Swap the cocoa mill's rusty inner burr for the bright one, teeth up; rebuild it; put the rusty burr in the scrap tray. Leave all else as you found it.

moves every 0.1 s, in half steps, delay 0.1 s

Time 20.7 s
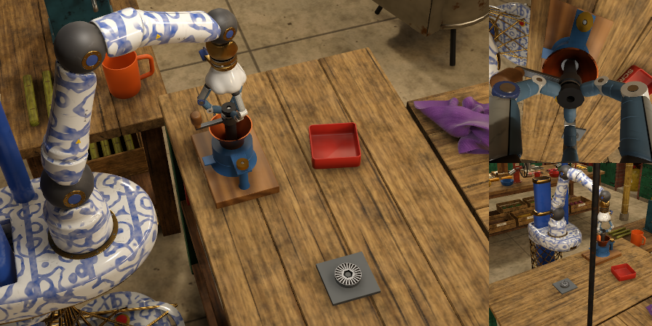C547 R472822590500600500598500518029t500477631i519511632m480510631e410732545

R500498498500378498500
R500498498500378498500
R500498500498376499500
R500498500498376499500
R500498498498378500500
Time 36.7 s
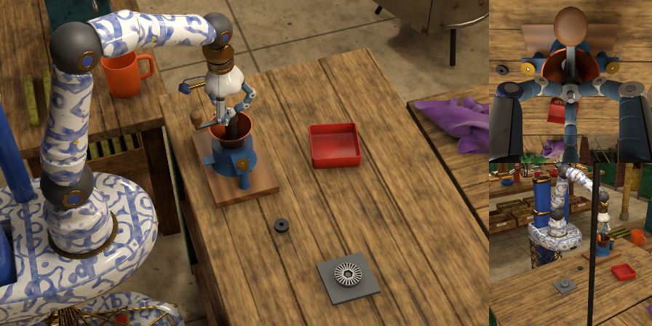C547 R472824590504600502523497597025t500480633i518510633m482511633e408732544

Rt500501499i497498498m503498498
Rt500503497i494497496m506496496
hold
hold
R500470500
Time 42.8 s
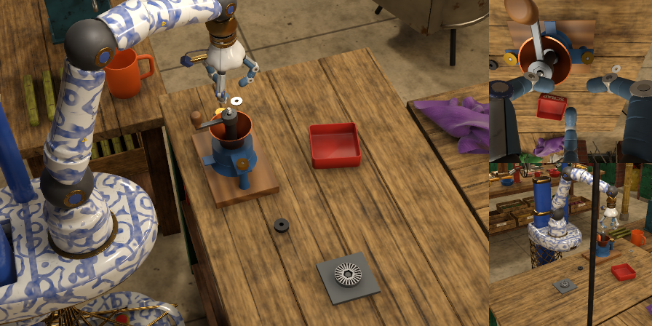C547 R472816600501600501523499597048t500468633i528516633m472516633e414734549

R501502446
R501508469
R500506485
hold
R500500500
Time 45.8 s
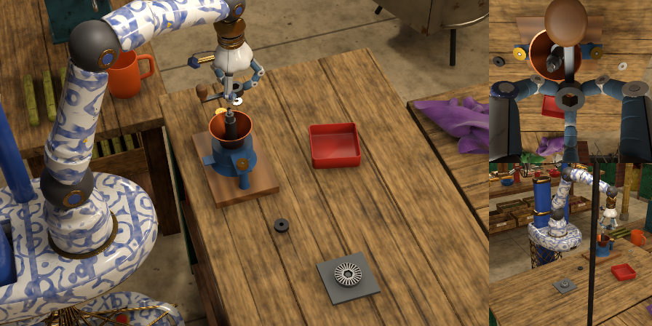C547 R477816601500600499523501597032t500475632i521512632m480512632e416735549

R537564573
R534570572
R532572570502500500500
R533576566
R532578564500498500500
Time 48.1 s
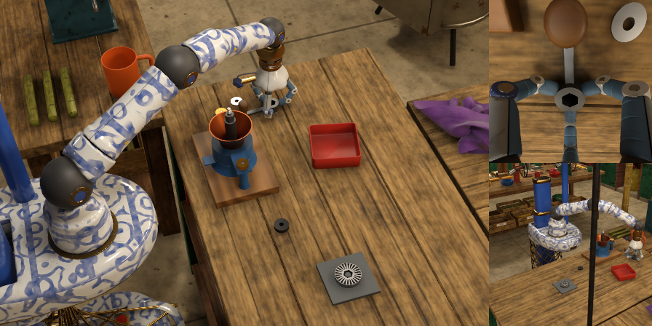C547 R497869641498600499521501598032t500475632i521512632m480512632e447780584

hold
Rt500510495i487492492m513491492
Rt500504498i495497497m505496497
Rt500499500i500500501m500500501
R500500500t500499500i501500500m499501500
Rt500498500i501501500m499501500
Rt500498499i502501499m499501499
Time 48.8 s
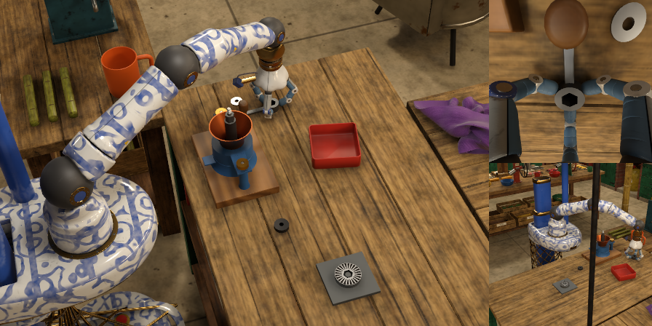C547 R497869641498600499521501598036t500473632i522512632m478512633e447780584

Rt500495500i505503500m495503500
Rt500495502i506504501m494504501
Rt500497502i504503501
Rt500499501
R500496500
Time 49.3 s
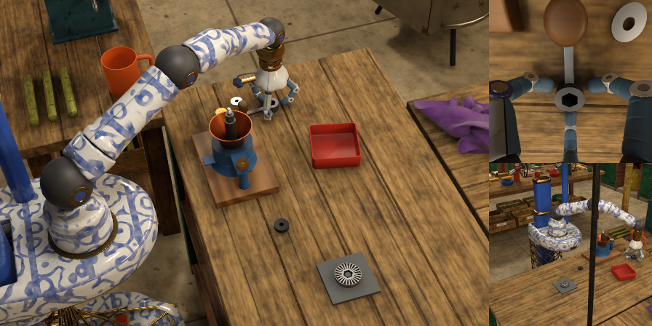C547 R497869641498600499521501598048t500468633i528516633m472516633e447780584

R500480500
R501460498t500499502i502501503m498501503
R510452489t500495506i507504509m493504509
R522452480t500489513i511506513m489506513
R528444464t500485511i514508510m487508510
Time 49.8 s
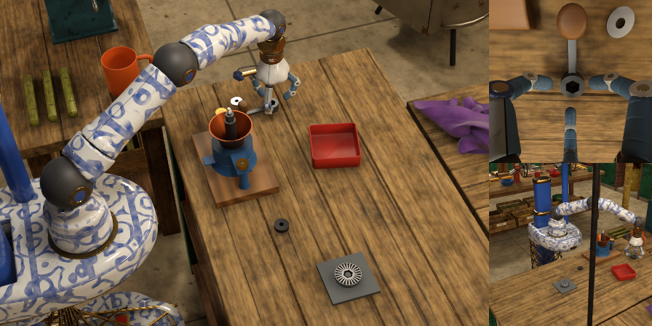C547 R499862640499600499521501598059t500464638i533519639m467519640e446778583

R526434448t500483506i514508505m486508505
R517430434t500483501i515508501m486508501
R506432426t500483500i513508500m487507500
R493434423t500489499
R485438421
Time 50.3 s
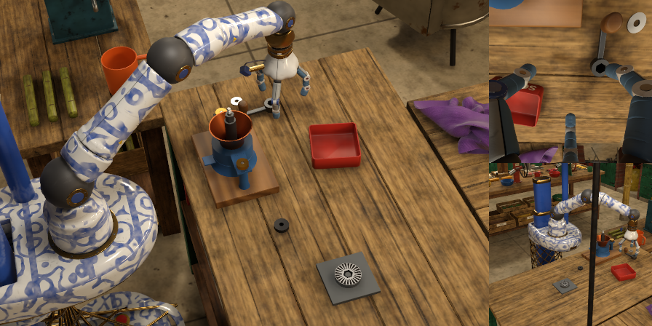C547 R503844624499600500521501598109t500437647i554532647m446531647e446766572

R476444419500500500500i502501500
R469448417
R459452419
R452456423498502500500
R442462426
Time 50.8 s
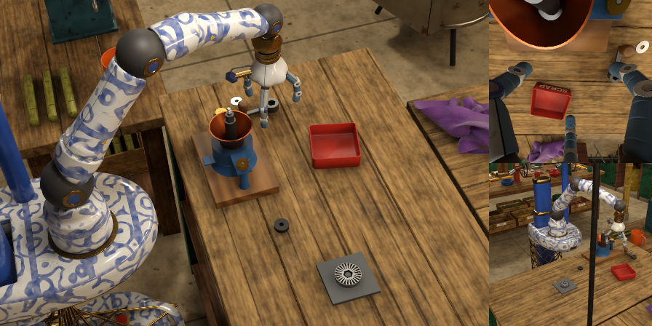C547 R495830603500600500521500598115t500434646i557533647m443532647e435747557

R434468432
R425478449
R424490467
R437500489
R457504502500500500500
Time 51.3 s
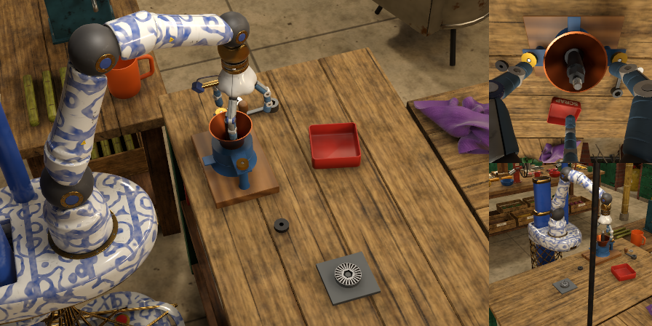C547 R476825590500600500522500598115t500434646i557533647m443532647e416734546

R477504506
R490502502
hold
hold
R502512500
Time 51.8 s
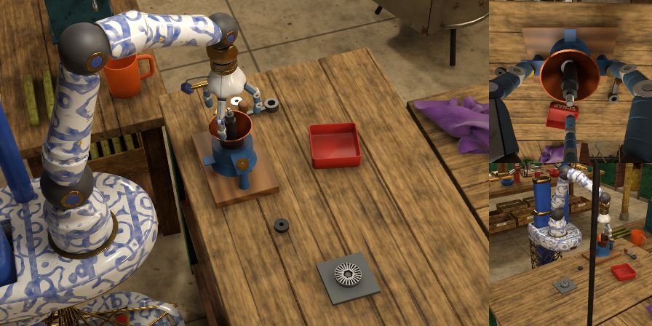C547 R472825590500600500522500598115t500434646i557533647m443532647e412733545

R502526500
R502536500
R500540498t500504501i498499500m501499500
R500532500t500510501i493496500m506497500
R500522500t500512500i490494500m509495500
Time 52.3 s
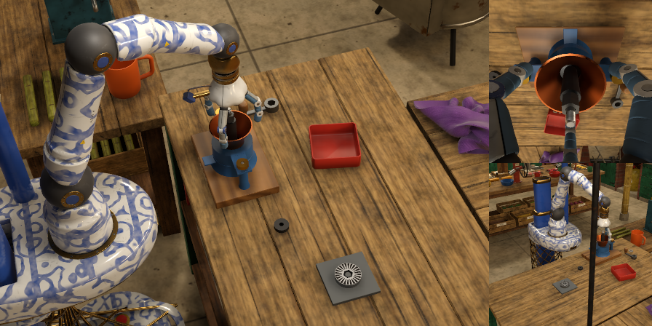C547 R472833590500600500522500598113t500437647i556533647m444532647e414734546

R500510500i490494500m509495500
R500504500t500493500i496497500m503498500
Ri501500500m504498500
R500500500500500502500t500498500i496498500
Rt500508499i490494499m509495499
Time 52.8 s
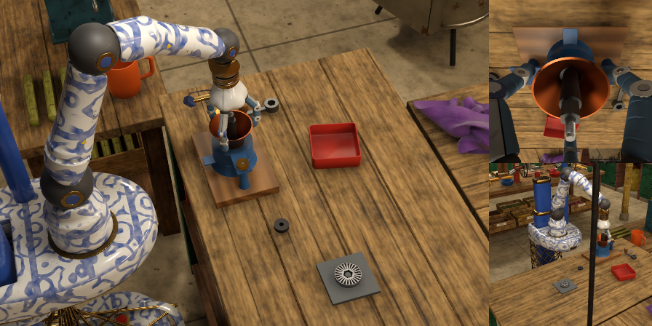C547 R472835590500600500522500598099t500437647i548528647m453527647e416734546

Rt500509500i489494499m509495499
Rt500509500i489494499m510494499
R500496500
R500484500
R500470500
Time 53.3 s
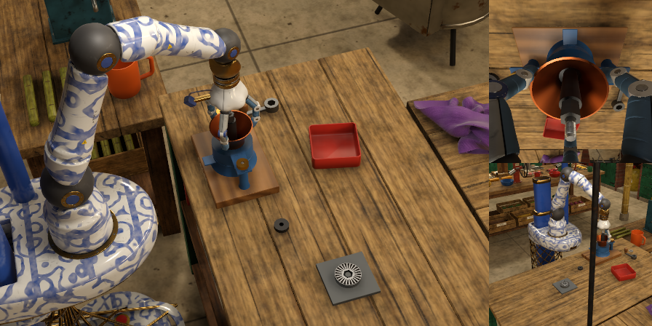C547 R472835590499600500522500598090t500443647i544526646m455526646e416734546

R500448498t500507500
R500428498
R498414500
R498410500
R500412500
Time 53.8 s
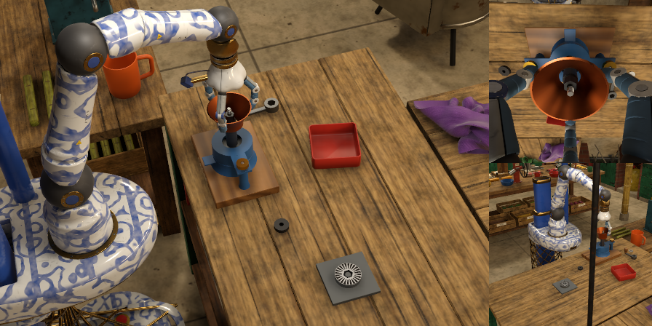C547 R472818590499600500522500598090t500443647i544526646m455526646e411732544

R498422500
R495444512500504500500
R488468528500508500500
R478498551500516500500
R466524570500522500500
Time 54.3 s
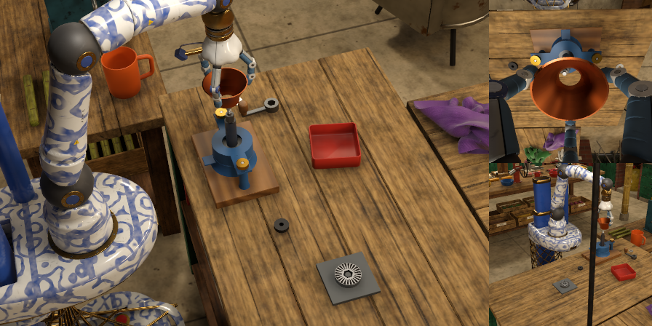C547 R471804594500600500526500596090t500443647i544526646m455526646e407731543

R460544580500532500500
R461558584500540502500
R461566584500548502500
R462570580502554500500
R463574575502558500500i491493499m510495499
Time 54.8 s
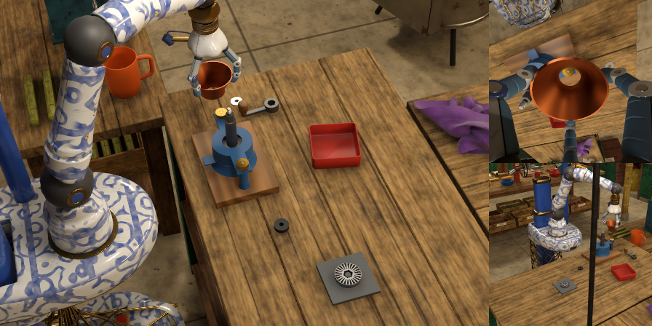C547 R461818616499600499558501581090t500443647i544526646m455526646e413734552

R466576572502558500500
R470582569502554500500
R471586565502548500500
R475588556502540501500
R479588547502532500500
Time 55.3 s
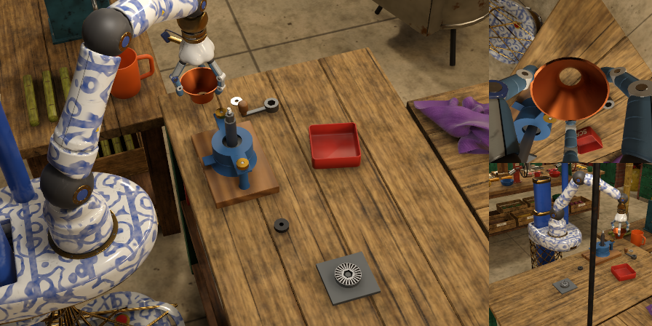C547 R452840634500600499589501545090t500443647i544525646m456526646e418742567

R485578531502524500500
R494562516502516500500
R500542506
R500526502
R500512498500500500500i490496499m509493499
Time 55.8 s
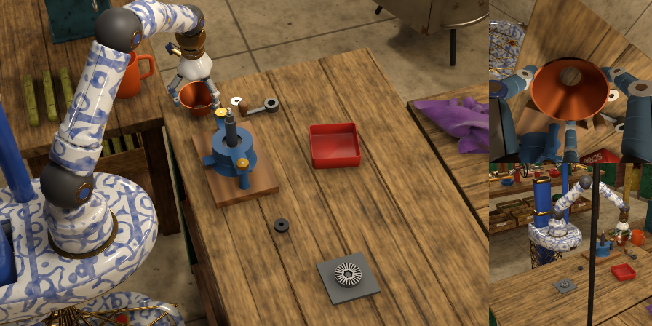C547 R450857640499600500595501530090t500443647i544524646m456526646e421749578

hold
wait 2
Ri492495500m509494500
Rt500501501i497498501m504497501
Rt500494502i508504503m496503502
Rt500483502i521512502m482510502
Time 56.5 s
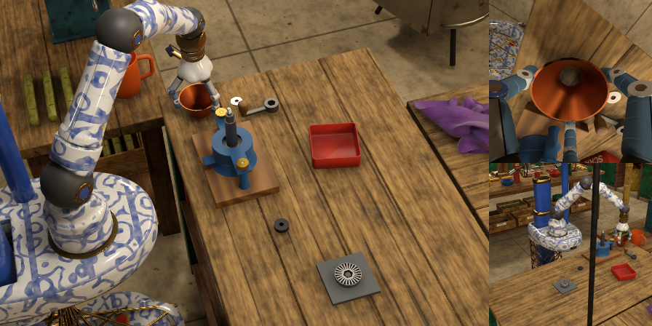C547 R450858640499600500595501530090t500443647i543525647m455525647e421750578

R500500500t500477499i524514499m478513500
Rt500485499i516509498
Rt500493499i509506498m489507498
Rt500496499
Rm497502499
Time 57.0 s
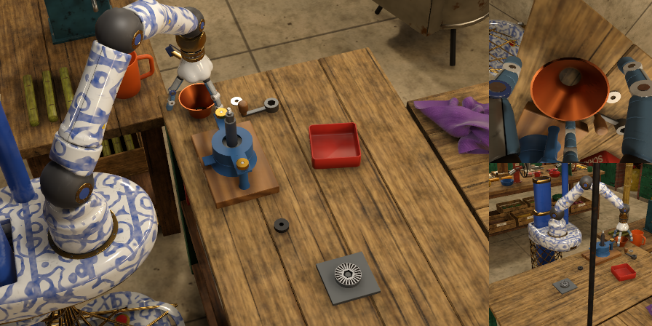C547 R450858640499600500595501530142t500420647i569540647m432539648e421750578

R500496500
R500480500t500501500
R500464500500502500500t500504500i498498500m502499500
R500462498500510500500t500509500i493495500m507496500
R501470496500518500500t500512500i491494500m510494500
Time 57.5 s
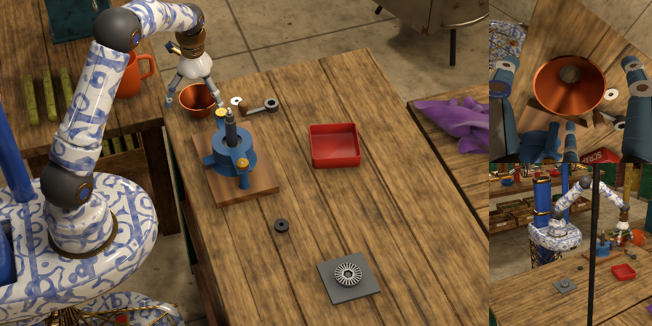C547 R450854640499600500596501530142t500419647i570541647m430540647e421749577

R503476495500524500500t500510500i491495499m509495499
R504476493500526500500t500508500i492495499m509495499
R506476490500526500500t500506500i491495500m510494500
R507480488498528500500t500505500i490494500m511494500
R507482486498532500500t500505500i490494500m511494500
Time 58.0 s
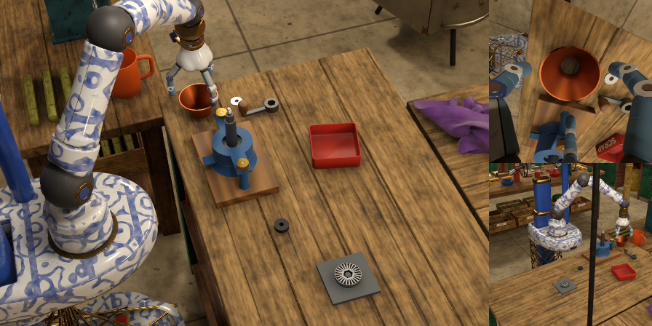C547 R450847638500600500600500509113t500435647i556532647m445532646e418746574

R509480485500536500500t500507500i490495500m510494500
R508480484500540498500t500508500i490494500m510494500
R508484484498544499500t500508500i490494500m510494500
R508484484498546500500t500508500i490494500m510494500
R510484483500548500500t500509500i489494500m510494500
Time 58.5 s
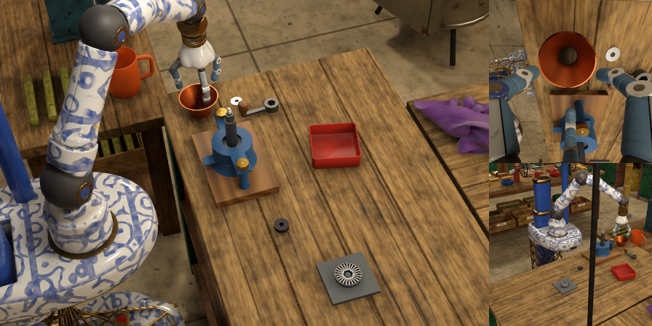C547 R453842634500600499597500475081t500445647i540523647m461523647e415743572

R512486483500550498500t500509500i489494500m510494500
R510486483500554498500t500512500i489494500m510494500
R510486483500556498500t500512500i495497500m504497500
R510488481500556498500t500513500i495497500m504498500
R512488481498556500500t500507500i498499500m502499500
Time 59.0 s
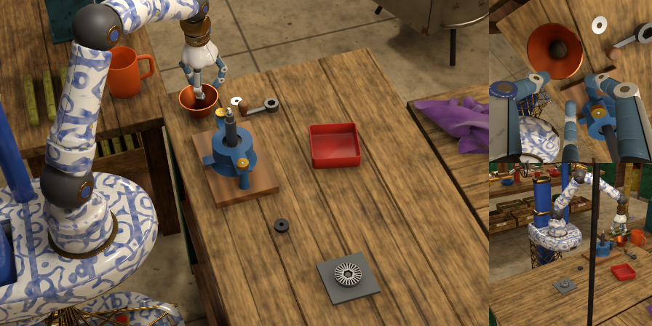C547 R455838630501600498574498433049t500462647i526515647m475514647e412741570

R512488481498556500500t500503499i493496498m507496498
R512490481500556498500t500503500i499499500m501499500
R509490479500554498500t500503499i498499499m501499499
R511490479500552498500t500506498i496497498m504498498
R512492481500548498500t500501500i501501500m499501500
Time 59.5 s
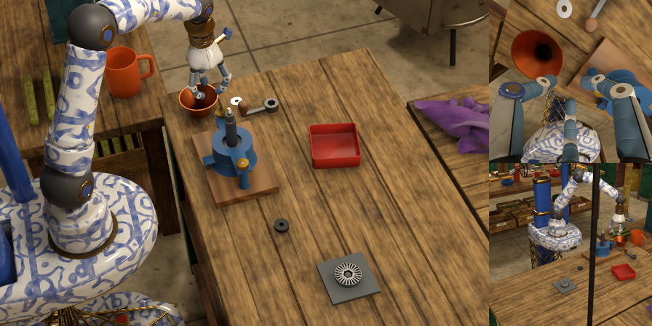C547 R458835624501600497531497405037t500471647i521512646m478512646e410740569

R511492479500546498500t500502500i498499500m502499500
R511492479500544498500t500505499i495497498m505497498
R513494478500540498500t500501501i503502501m498502501
R512494481500536498500t500499501
R513494478500532498500i505503502m495503502
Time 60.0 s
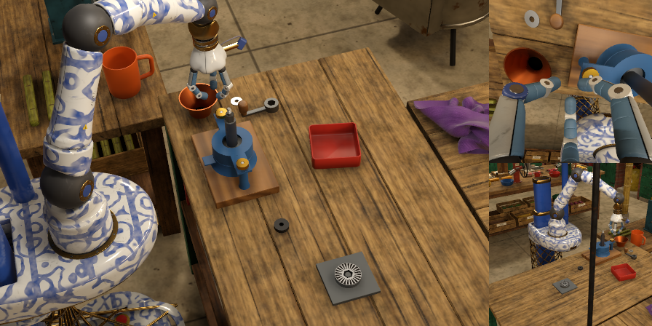C547 R461833619501600497490497401027t500476646i518510645m482510645e409738567

R511496479500528498500
R513500478500526498500
R512502481500526498500
R510508483500524500500
R507512488500518500500
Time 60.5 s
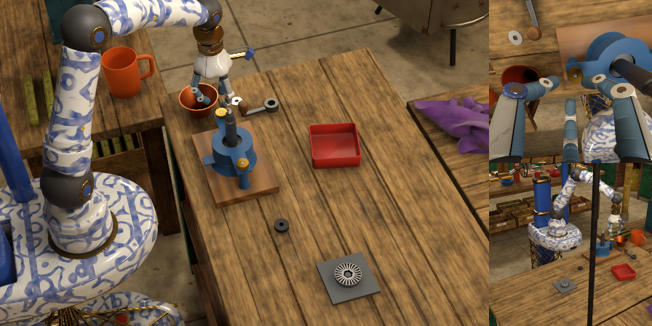C547 R464833613502600496464497407036t500474647i523513647m478513646e408738565

R504508493500510500500
hold
hold
hold
R502518500
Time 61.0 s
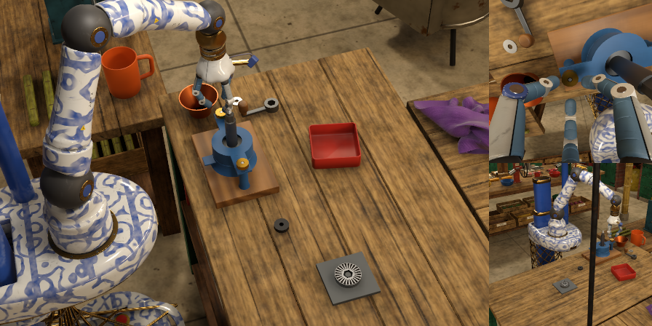C547 R465835612501600496456497410036t500474647i523513647m478513646e409738565

R504538499498502500500t500503500i497498500m502499500
R504540499t500505500i495497500m504498500
R502532500t500505500
R500518500t500505500i496497500m504497500
Rt500501500i499499500m501499500
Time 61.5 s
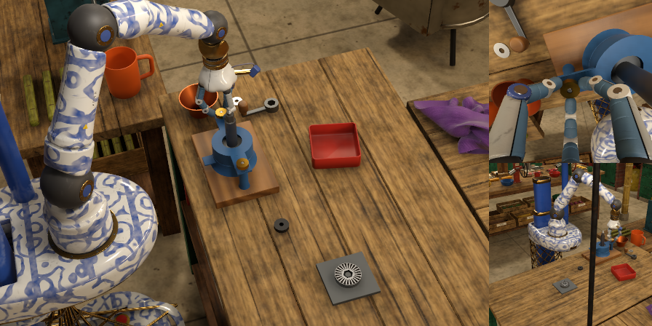C547 R466842611501600495455496411028t500478647i518511647m481512647e411740569

Rt500505497i493496496m507496496
Rt500510495i487493493m513492493
R500500498500492500500t500512494i484492491m516491491
R500498498500450500500t500509496i488494494m512493494
R500498500499406502500
R500498500497382505500t500511495i488492493m514494493
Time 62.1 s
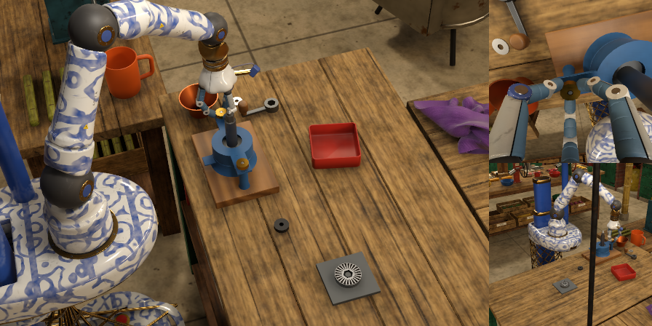C547 R466843612502600495468496405023t500480646i516509646m482510646e411740568

R500498498497378505500t500512495i486491492m516493492
R500498498497378505500t500513494i484490491m518491491
R500498498497378505500i484491491
R500498498497378505500t500514494
R501498498497378505500i483492491
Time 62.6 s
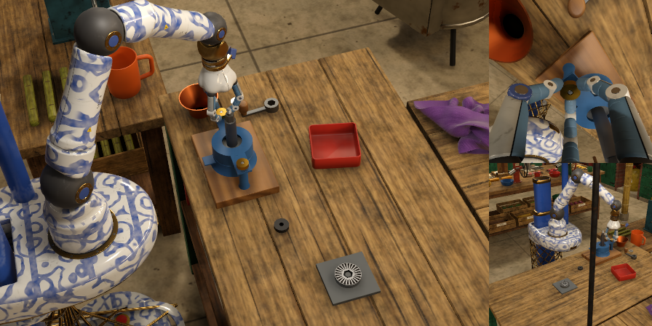C547 R466843612502600495570495429023t500480646i516508645m482510646e415739565

R501498498495378505500
R501498498495378505500
R501498498498378507500
R501498498498376507500
R503498497497378505500
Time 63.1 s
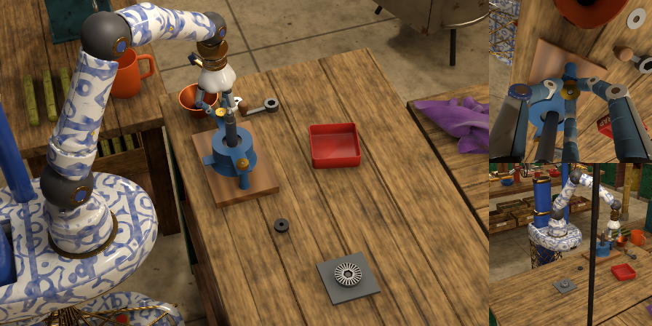C547 R466843612502600495595500532023t500480646i516508645m482510646e419740561

R503498497497378505500
R503498497497378505500
R503498497497378505500
R504498499497378505500
R504498499497378505500
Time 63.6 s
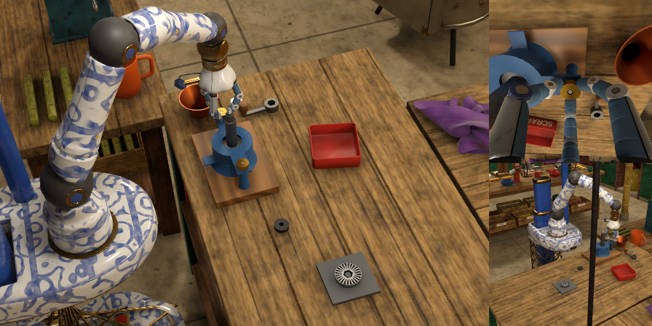C547 R466843612501600496513504599023t500480646i516508645m483510646e423740557

R502498500497378505500
R502498500497378503500
R502500500497376505500
R502500500497376505500t500510495i487494494m513492493
R502498500497378505500t500503498i495498498m505497498e530512478
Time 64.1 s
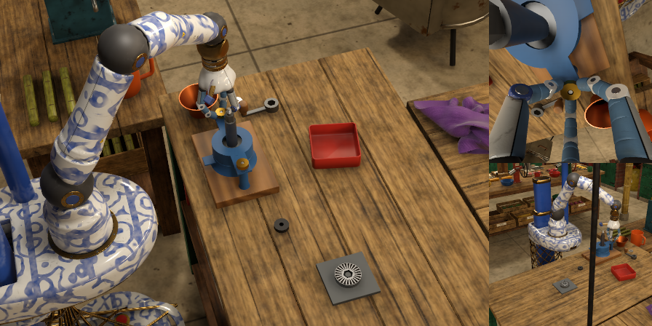C547 R466843612501600495416504554023t500480646i516509645m483510646e428741553

R502500500499394504500t500499500i501500500m500501500
R502500500500478500500t500499500i501500500m499501500
R500500500501568496500t500498500i502500500m499501500
R498500500501612496500t500497500m499500500
R500500500503622495500t500497500i502502499m498501499
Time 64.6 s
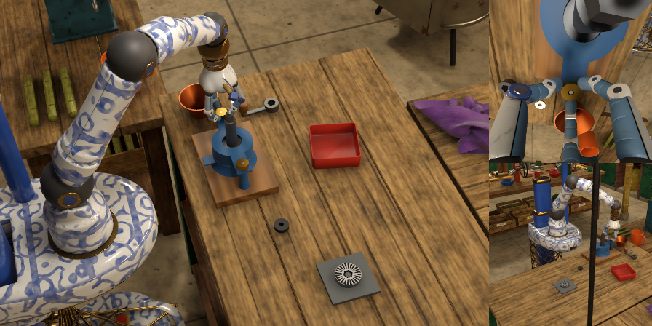C547 R466843612502600495401503515028t500479646i519509646m481512646e431743551

R500500500503624495500
R500498500503622495500m499500500
R500498500503622495500t500499500i501501500
R500500500503622495500i501501501
R500500500503622495500
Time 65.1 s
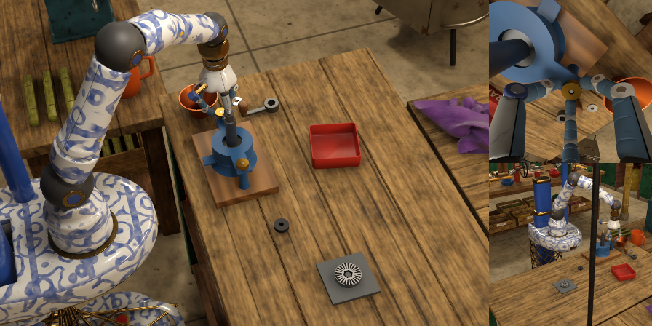C547 R466843611501600495471505595033t500476646i521511645m479513646e425741555

R500498500503622495500i501501501m499500501
R500498500501622496500t500499500
R500500500501622496500
R500500500503622495500
R500500500502622493500
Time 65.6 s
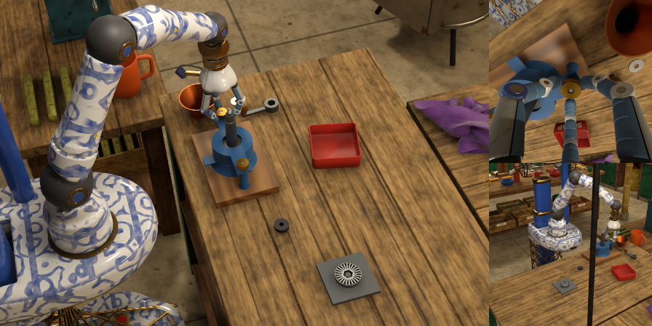C547 R466843612501600495573503568035t500474646i522512647m478513647e421740560

R500498500502622493500
R498498500503622495500
R500500498503622495500
R500500500503622495500
R500500500503622495500
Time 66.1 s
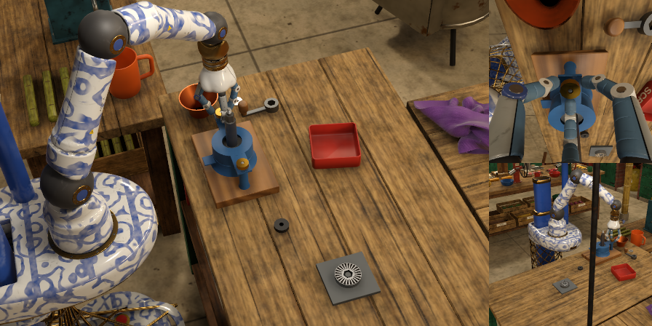C547 R466843611501600495593497464035t500474646i522512647m478513647e417739563

R500498500502622493500t500502501i498499500m503498500
R500500500502622493500t500504501i496498500m505497500
R500500500503622495500t500504500i496498500m505497500
R500500500503622495500t500506500i496498500m504498500
R500500500501606496500t500504498i496498498m505497497
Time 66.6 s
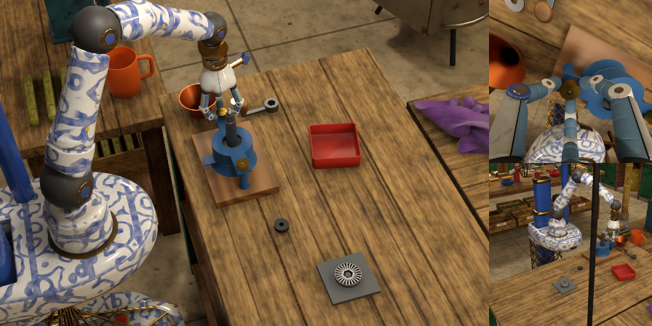C547 R466843612501600495508495400029t500477647i519511647m481511647e413740567

R500500500500524498500t500508496i490494495m512493493
R500500500499434502500t500513493i483491490m518488489
R500498500497386505500i483490490m518488489
R500498500497376505500i484491491
R500496500497378505500
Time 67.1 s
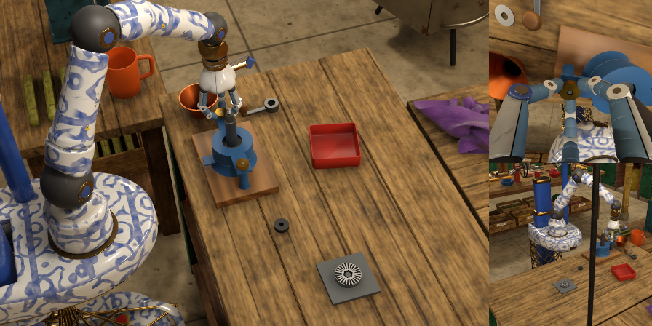C547 R466843612502600495510495401023t500480646i516510645m483510646e413740567

R500496498498378507500
R500498498498378507500
R500498498497378505500
R500498498497376505500
R500498498497378505500
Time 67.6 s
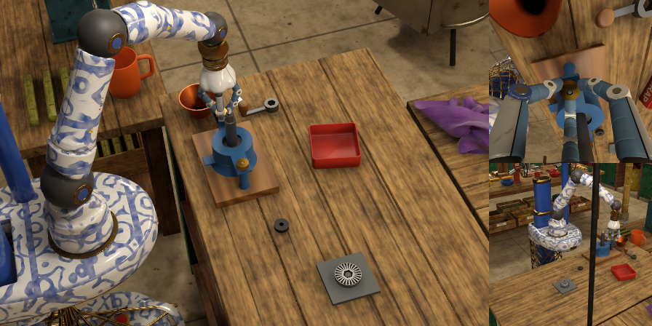C547 R466843612502600495594497466023t500480646i516509645m483509646e417739563

R500498498498378507500
R501498496497378505500
R501498496497378505500
R501498496495378505500
R501498498495378505500
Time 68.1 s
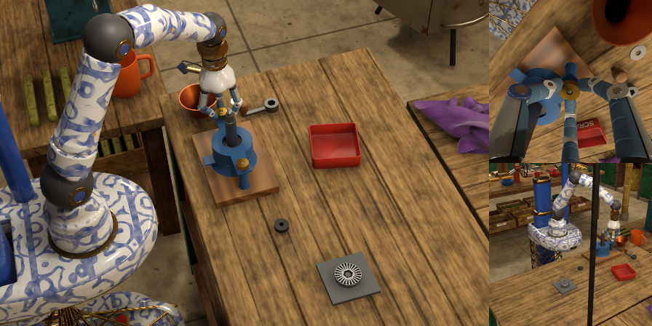C547 R466843612502600496572502570023t500480646i516509645m483509646e420740559

R503498497497378505500
R503498497497378505500
R503498497497378505500
R503498497497378505500
R503498497497376505500
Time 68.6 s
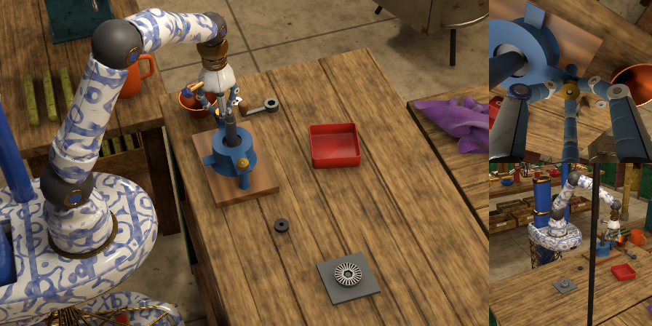C547 R466843612501600496469504595023t500480646i517509645m483510646e425740556

R503498497497378505500
R504498499497378505500t500510496i488493494m513492493e528510479
R504498499497378503500t500503499i496498498m505497498
R504498499497386503500t500499500i501500500m500501500
R502500500499428502500t500498500i501500500m499500500
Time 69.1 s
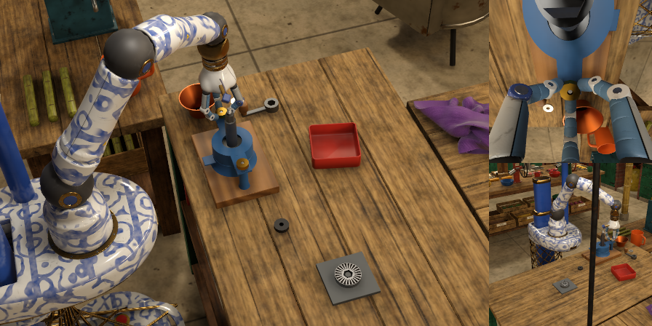C547 R466842612501600495401502513024t500480646i517510645m483510646e431743551

R502500500500472502500t500498500i501500500m499500500
Rt500497500i502501500m499501500
Rt500498500
R500500500500510500500i501500500m500501499
R498500500500550498500
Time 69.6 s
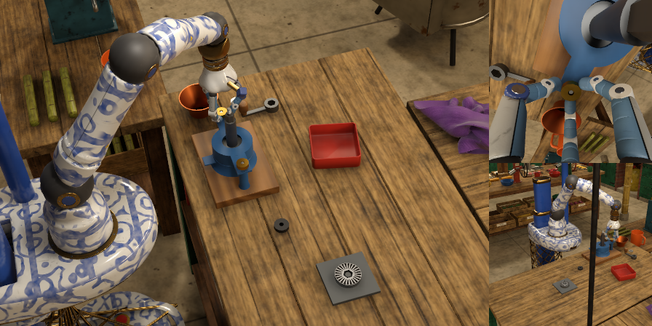C547 R466842612501600496402501480030t500477646i519512646m480511647e433743549

R498500500501594496500
R500500500503618495500m499500500
R501498498503622495500t500499500i501501500m498501500
R500498500503622495500t500498500
R500498500500622494500i502501501m499501501
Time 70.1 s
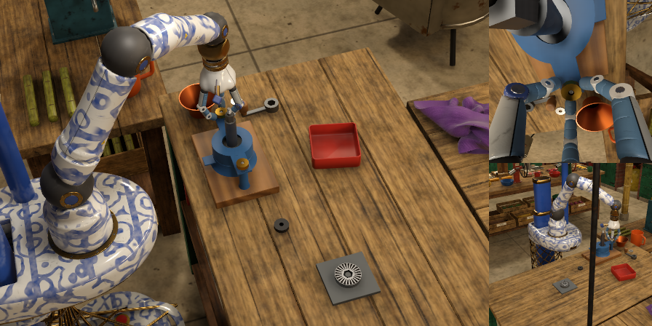C547 R466843611501600496418503557031t500476646i520511646m479512646e428742553

R500500500501622496500t500499501
R500500500503622495500
R500498500503622495500
R500498500502622493500
R500500500502622493500
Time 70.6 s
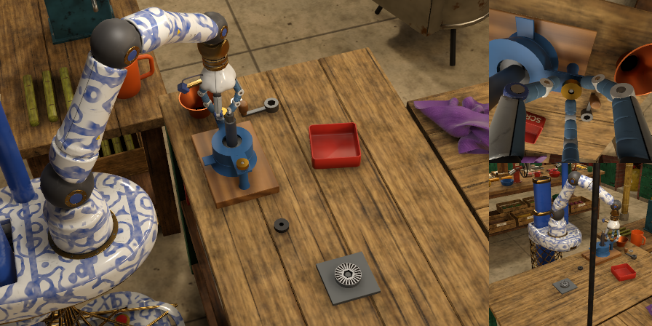C547 R466842612501600495515504599035t500475647i522512647m478513647e423740557

R500500500503622495500
R500500500503622495500
R500500500503622495500
R500498500503622495500
R500498498503622495500
